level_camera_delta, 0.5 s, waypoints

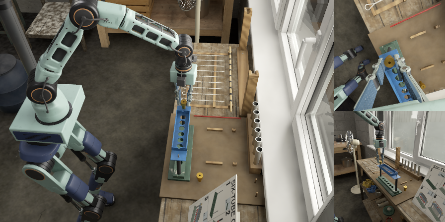R 29 1013 968, 0 100 1, 97 0 -25, 26. Base. Camera 2017, -3 74 67, 100 4 0

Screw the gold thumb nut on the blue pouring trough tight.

R501500499501613500514 B500500500
